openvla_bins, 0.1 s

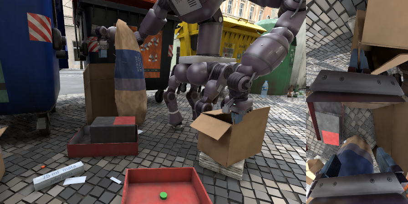R -387 -354 1179, -3 97 23, -47 -22 85, 94. L 374 76 681, 18 89 41, -47 -28 83, 3. Camera 529, 3 -97 -23

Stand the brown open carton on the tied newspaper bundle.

128 128 128 128 128 128 255 128 128 128 128 128 128 102
